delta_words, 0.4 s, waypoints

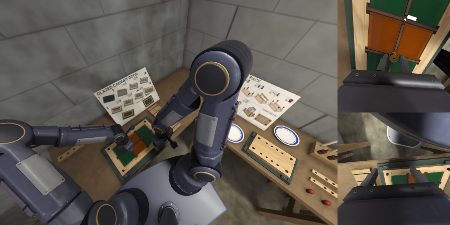R -30 633 240, 0 100 0, -71 0 -70, 91. L -259 733 244, -1 100 1, 81 1 -58, 32. Base. Camera 767, 0 81 58, 100 0 0

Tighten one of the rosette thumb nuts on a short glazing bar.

L up 1 ccw 33
